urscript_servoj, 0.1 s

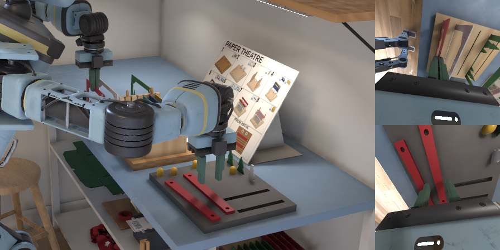R joints 114 60 -87 97 87 -88 -58, 523 -361 850, -1 0 -100, 100 10 -1, 38. L joints 130 65 -98 131 94 -88 -21, 391 275 899, -1 0 -100, 100 6 -1, 1. Torso joints 362. Base. Camera -74 -1633 1535, 36 86 -36, 93 -37 3
servoj([1.9810, 1.0433, -1.5138, 1.6978, 1.5152, -1.5432, -1.0157]) # right
rq_move(166) # right
servoj([2.2738, 1.1327, -1.7179, 2.2796, 1.6450, -1.5392, -0.3661]) # left
rq_move(252) # left
set_torso([0.362])
set_base([0.000, 0.000, 0.0000])

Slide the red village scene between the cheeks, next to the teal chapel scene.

servoj([2.3061, 1.1297, -1.6848, 2.2753, 1.6939, -1.5768, -0.3665]) # left
rq_move(255) # left
